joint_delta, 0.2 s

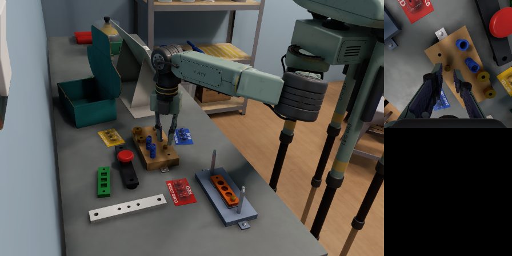R joints -54 106 86 115 74 87 58, 661 -39 72, 0 0 -100, 87 -49 0, 22. Torso joints 568. Base. Camera 920 764 611, -34 -79 -51, -93 35 7

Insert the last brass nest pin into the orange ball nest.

R499499499501501500508500 B500500500
